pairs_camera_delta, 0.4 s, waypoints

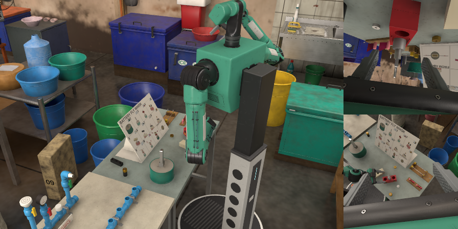R 282 -493 2033, -73 67 12, -40 -57 71, 110. L 148 91 2151, -38 14 91, -89 23 -40, 76. Base. Camera 1277, 0 -86 -51

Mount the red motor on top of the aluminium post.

R: position x=+0 y=+0 z=+1 | L: position x=-20 y=+33 z=+72 rotation rx=+0.4 ry=+0.0 rz=-0.1 | base forward=+0 left=+0 turn_left=+0.0
